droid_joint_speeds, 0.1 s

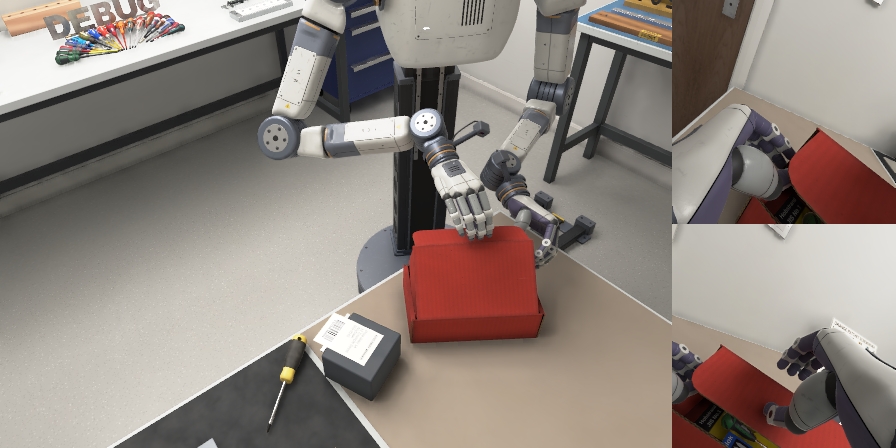R joints 21 29 -67 122 -30 -67 75, 470 -10 185, 51 20 -84, 84 10 53, 43, tips 15 19 124, 21 76 126, 4 76 125, -13 77 121, -28 79 109. L joints -10 13 -37 104 -69 -49 148, 493 94 112, 81 -42 -41, -52 -84 -15, 5, tips 16 -33 124, 21 -55 125, 4 -51 124, -12 -59 121, -27 -51 110. Torso joints 716. Base. Camera 1159 -273 864, -74 -1 -68, 6 100 -7

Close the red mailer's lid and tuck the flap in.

[-0.01, 0.00, 0.00, -0.02, -0.02, 0.01, 0.01, 0.54, 0.000, 0.000, 0.000, 0.000, 0.000, 0.000, 0.000, 0.000, 0.000, 0.000, 0.000, 0.000, 0.000, 0.000, 0.000, -0.20, 0.32, -0.03, 0.22, 0.02, 0.20, 0.03, 0.64, 0.000, 0.000, 0.000, 0.001, -0.018, 0.004, 0.000, -0.032, 0.003, 0.000, 0.000, 0.000, 0.001, -0.041, 0.000, 0.000, 0.000, 0.000, 0.00]
